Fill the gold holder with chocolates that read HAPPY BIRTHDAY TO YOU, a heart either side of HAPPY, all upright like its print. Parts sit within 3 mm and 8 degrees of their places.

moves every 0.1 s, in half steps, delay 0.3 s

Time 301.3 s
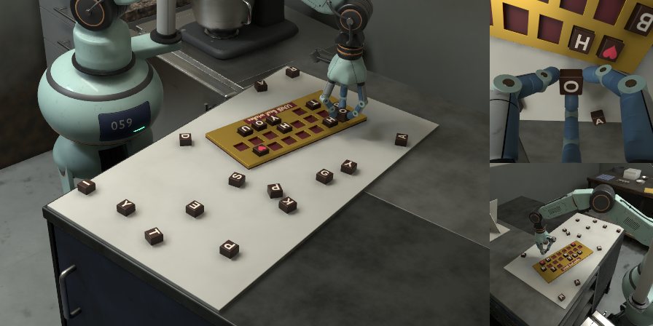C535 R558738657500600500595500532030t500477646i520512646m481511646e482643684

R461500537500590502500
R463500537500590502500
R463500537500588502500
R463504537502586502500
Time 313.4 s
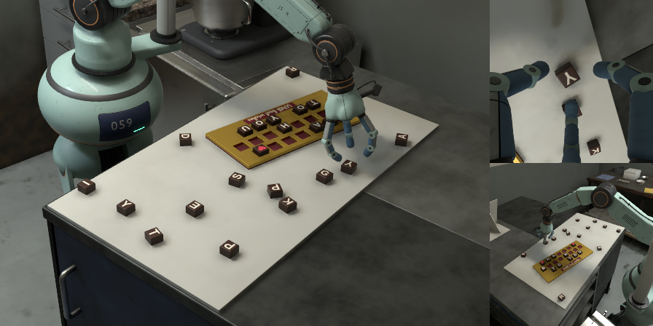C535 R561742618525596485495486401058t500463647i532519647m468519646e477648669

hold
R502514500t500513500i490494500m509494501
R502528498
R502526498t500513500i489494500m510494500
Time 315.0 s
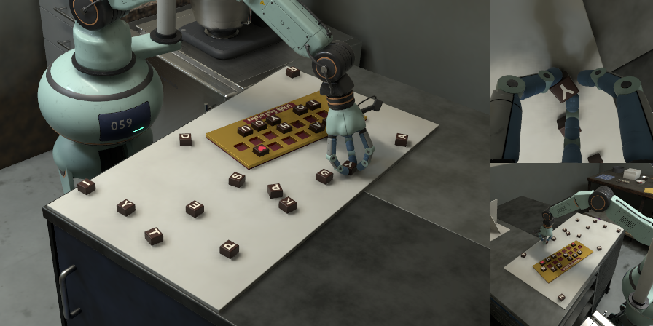C535 R562750616526595483493485401025t500479647i514509645m480513647e479652668

R456456524502464504500t500502499
R436472533502448506500t500504498i501500500m504494498
R425486540504438506500t500505498i498499499m505494497
R421496544504432504500m506494497
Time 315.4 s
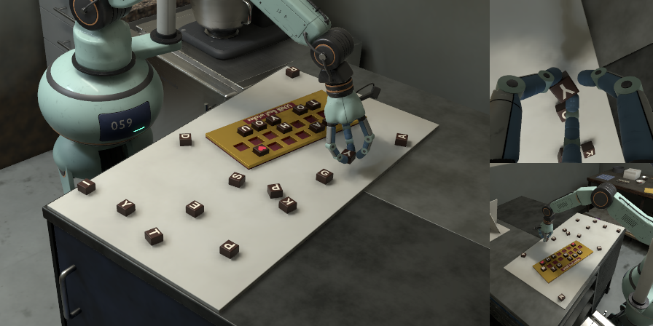C535 R560741617526595486501485401026t500479647i515509645m480513647e476646669

R417500545504428502500
R417502545506428500500
R417506545506430496500
R423514542506434494500
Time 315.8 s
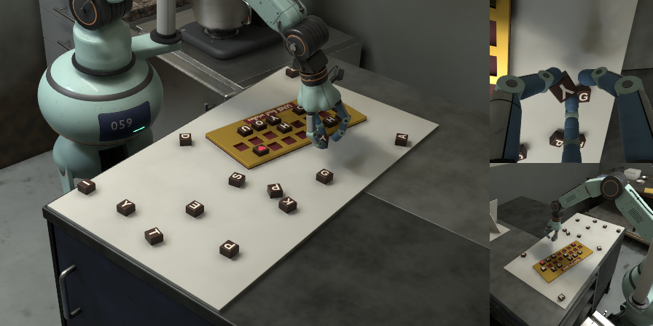C535 R545737626526596499543487411026t500479647i515509645m480513647e466634670

R437524535504446494500
R454530524504460496500
R475524514502476498500
R490518505
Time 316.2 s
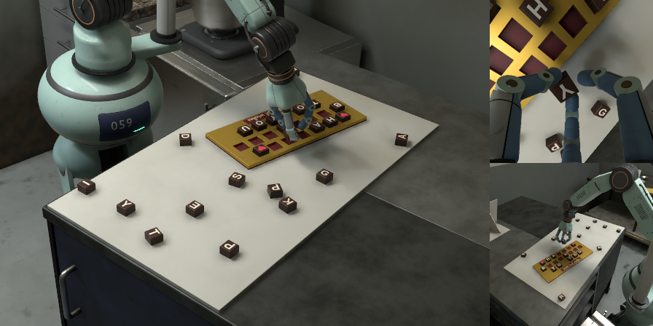C535 R527738636526596514581487443025t500479647i514508644m480513647e457626671

R496510502502498500500
hold
hold
hold
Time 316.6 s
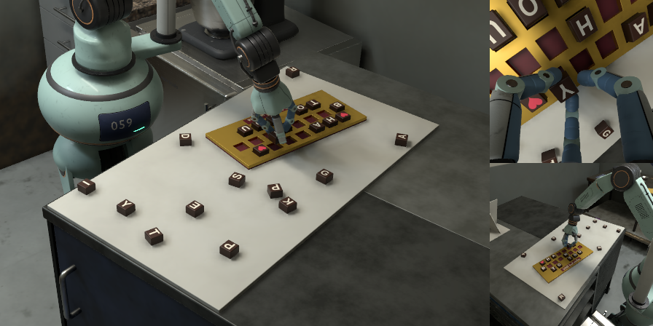C535 R521744639525595520590485460025t500479647i514508644m480513647e456626669

R500504500496498500500m505493497
R498508500494496500500
R498512500
R500514498
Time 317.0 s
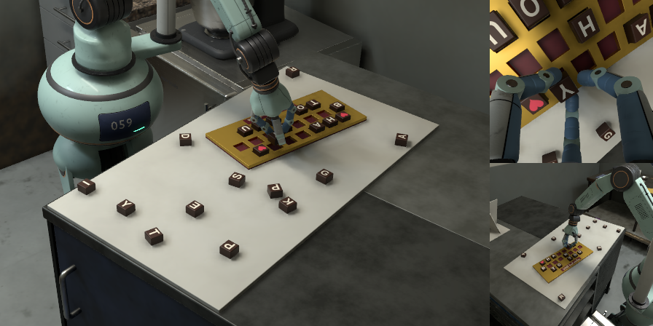C535 R520744639525595521591485460025t500479647i514508644m480513647e456627669

R500514498498500500500
R500510500
hold
R500502500
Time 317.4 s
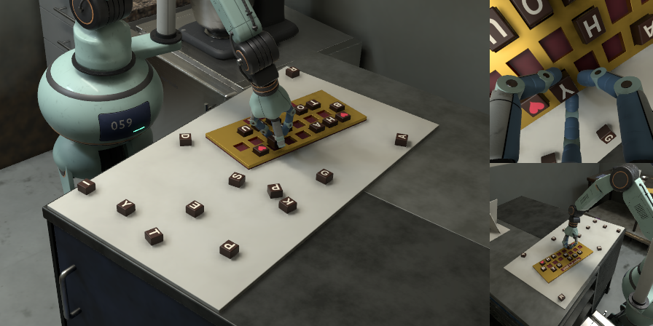C535 R520746639524595519591484462025t500479647i514508644m480513647e457627669

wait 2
Rt500504498m503495498
Rt500501500m501498500
Rt500499500i501501500m499500500
Rt500496500i503502500m497501500
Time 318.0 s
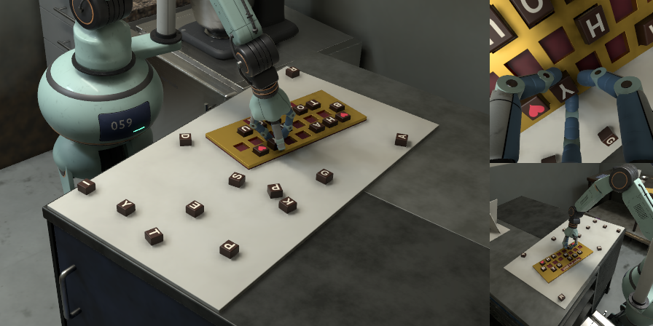C535 R520748639524595518591484462025t500479647i514508644m480513647e457628669

Rt500495500i505503501m496502500
Rt500493500i507504502m494502500
Rt500493500i507504502m494502500
Rt500494500
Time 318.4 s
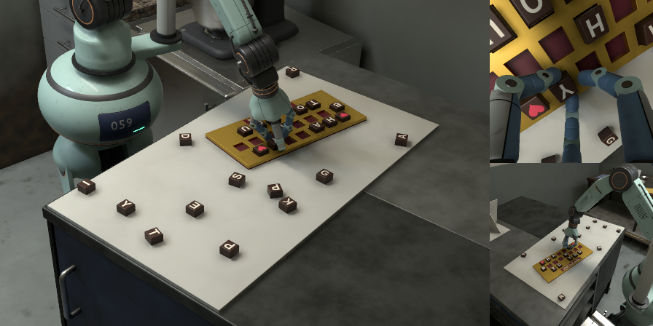C535 R520748639524595518591484462028t500477647i515509644m479514647e457628669

R500500500i504502501m496501500
R500488500
R500478500t500501500i499499500m502499500
R500482500t500505499i495497498m507496498
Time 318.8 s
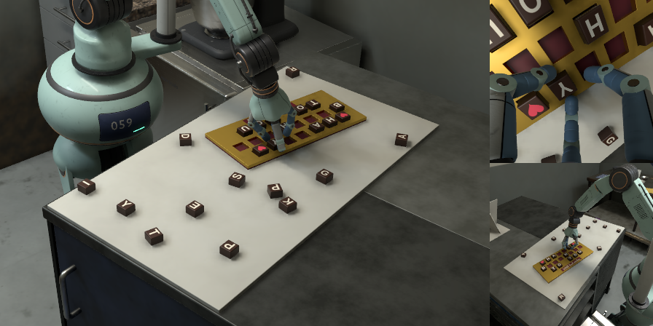C535 R520748639524595518591484462041t500471646i522513646m474515646e457628669

hold
R500498500t500501500i500500499m501500500
Rt500499501i504502501
R500500500
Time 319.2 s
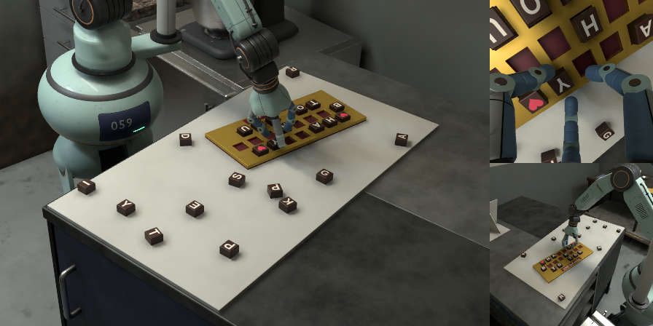C535 R520745639524595518591484462041t500471646i523513646m474515646e456626670

hold
R498496496t500491500i509505501m492504501
R493488493
R482480475500504502500
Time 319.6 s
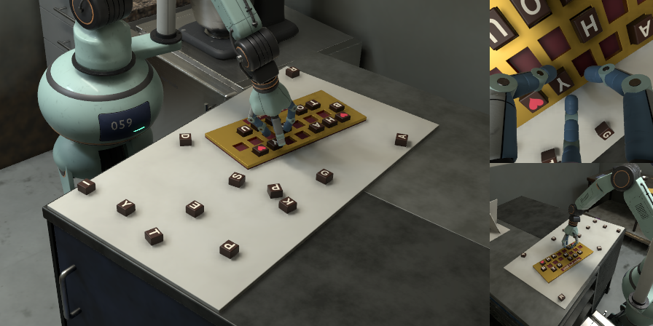C535 R520744639524595518591484462039t500472646i523513646m476514646e456626670

R464472451500510506500m497502500
R444472426499514508500
R428478405497518510500
R421488396497522512500
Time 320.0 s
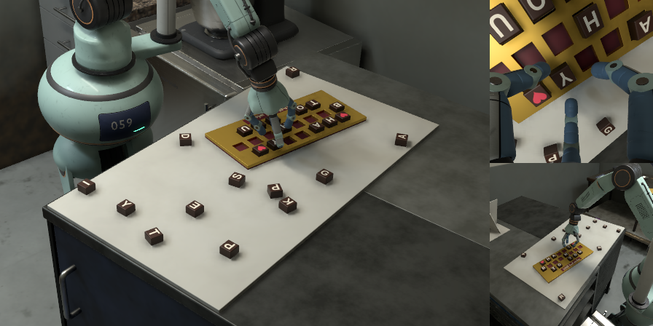C535 R518742637524595518591485461055t500464647i531518647m469517647e454625670

R419496392497522514500
R419502390497522514500
R419502388497522512500
R419502392495522512500
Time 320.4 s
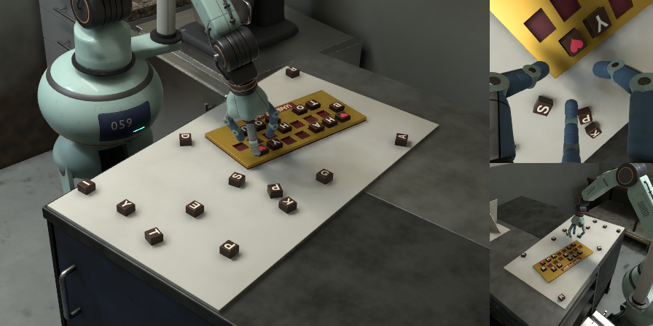C535 R504737618519597514586490450058t500463646i532518647m468518647e447625664

R417502390495522512500
R417504390493522513500
R417504390493522511500
R421508392493522511500
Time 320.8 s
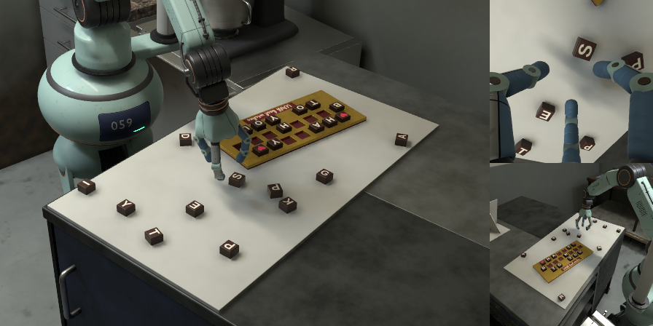C535 R486737594512599510577497436058t500463646i532518647m468518647e442631653

R421514392493522511500
R432522405493518509500
R446532428494514506500
R464534453496510506500
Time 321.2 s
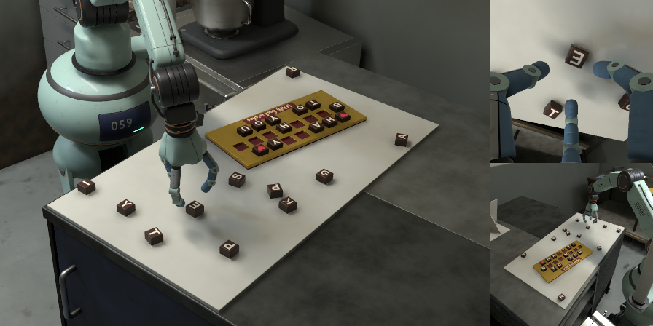C535 R467738570506600504565500424058t500463646i532518647m468518647e437640642

R484526475
R497514492498502500500
hold
R500500500498500500500
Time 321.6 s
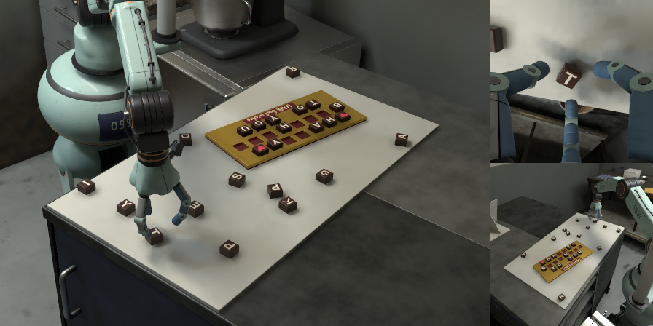C535 R455744553500600501556501417058t500463646i532518647m468518647e433653632

hold
hold
R500514500t500512500i489494500m511494500
R498524500
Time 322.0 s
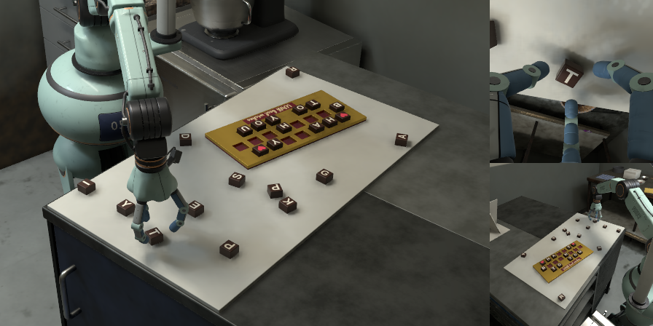C535 R454746552500600500556500417058t500463646i532518647m468518647e433654631

R498522500t500512500i489494500m511494500
R500514500t500502500i496498499m503498499
Rt500505499i494496498m506496498
Rt500501500i498499499m502499499
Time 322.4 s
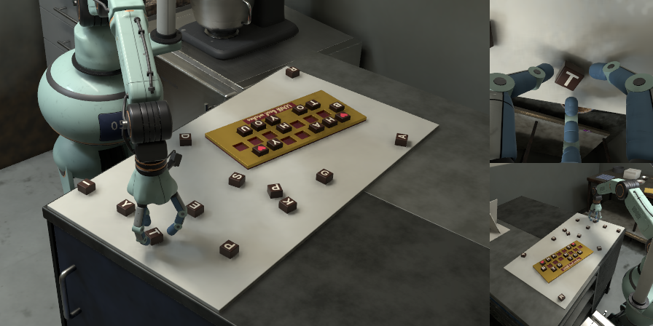C535 R454748552500600500556500417042t500471647i525515647m475515647e433655631

Rt500505499i494497498m506496498
Rm506497498
hold
hold
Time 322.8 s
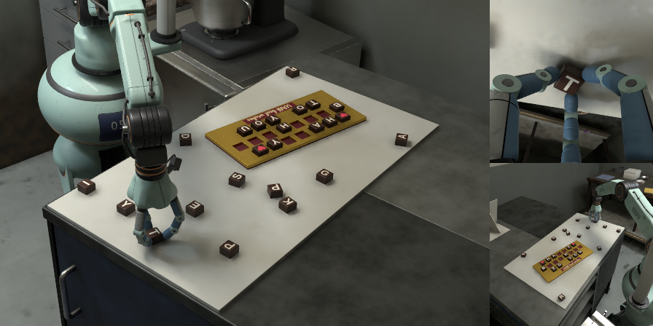C535 R454750552500600500556500417031t500476646i520511646m479512646e433656631

R500486500
R502470502
R509454513500506500500
R520448530500512500500
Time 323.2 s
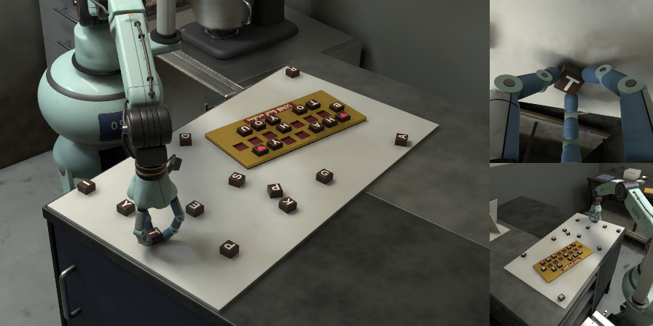C535 R454750552500600500556500417030t500477646i520511646m480511646e433656631

R541454557500522500500
R557472580500530500500
R568488595500536500500
R572496603502540500500
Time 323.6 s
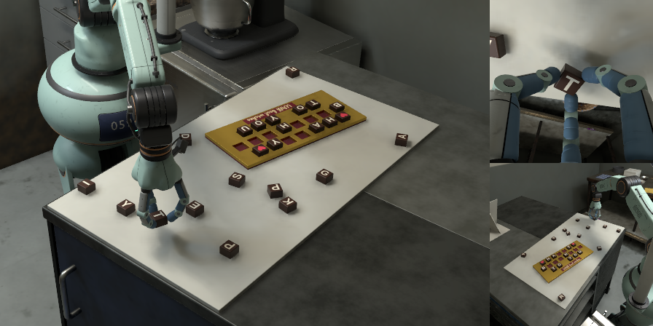C535 R457740557500600500550499414030t500477646i520511646m480511646e434649634

R575500604502540500500
R577500606502542500500
R575498604502542500500
R575498604502542500500
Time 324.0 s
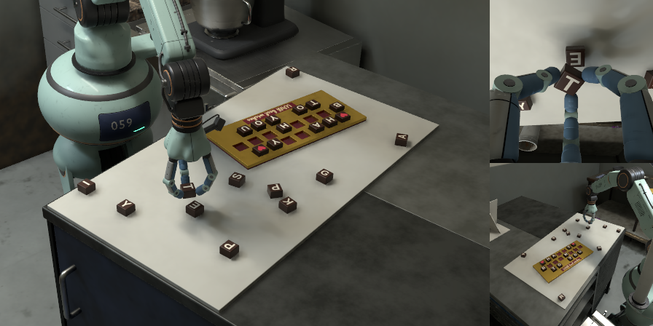C535 R472738578501600500525499403030t500477646i520511646m480511646e439636646

R575498604500540500500
R575500604500540500500
R577500606502542500500
R577500604502542498500
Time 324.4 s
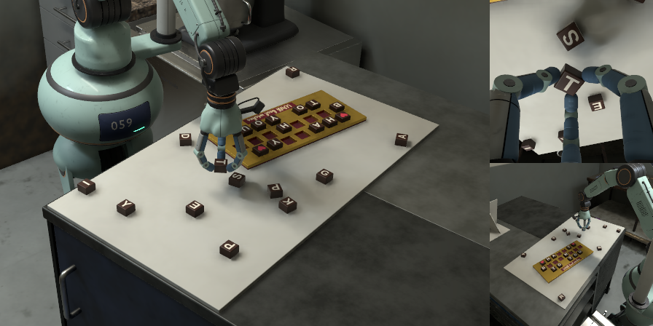C535 R489738600500600499494499400030t500477646i520511646m480511646e445628659

R575500604502542498500
R574498602500542500500
R574498602500540500500
R574502602502540498500
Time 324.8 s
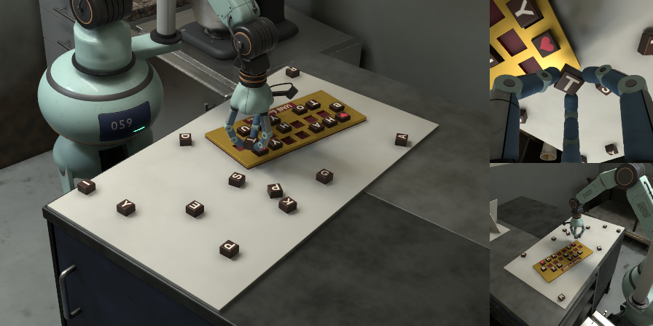C535 R505738623501600499464500407030t500477646i520511646m480511646e452624670

R572506601502540498500
R570512595502538500500
R557522580502532500500
R543530559500524498500
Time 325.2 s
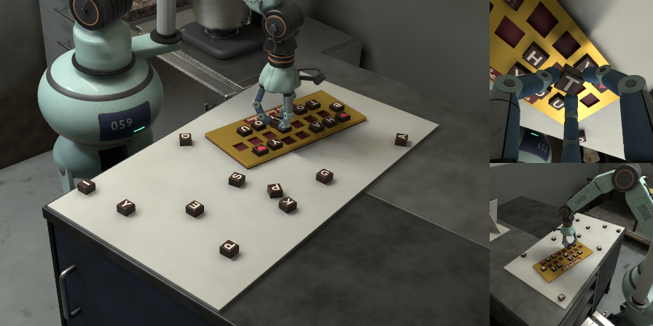C535 R522738646501600499438500422030t500477646i520511646m480511646e459623680

R525524532500514498500
R509516513
R502508502i494498498m506498498
hold
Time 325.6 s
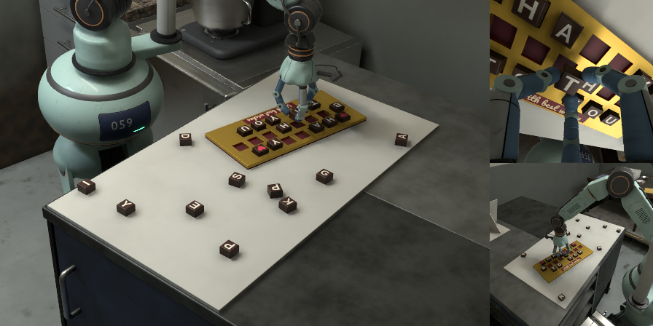C535 R533743662501600499423500437030t500477646i520511646m480511646e467626686

hold
hold
R498504500
R496510500502502500500
R498516500
